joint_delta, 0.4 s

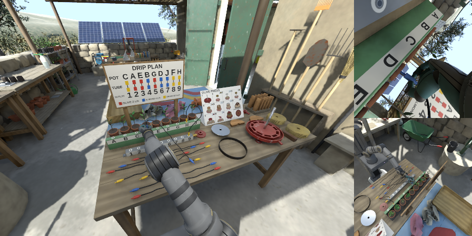R joints -27 52 -24 81 5 -32 -71, 744 90 977, 85 -50 -14, 51 86 0, 1, tips 15 29 90, 16 48 92, 5 38 53. Torso joints 522. Base. Head -20 34. Camera 24 129 1512, 78 -28 -57, -34 -94 0

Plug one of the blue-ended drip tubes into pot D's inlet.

R510523502466494501503499t501507497i501492495m500500499 B500500500
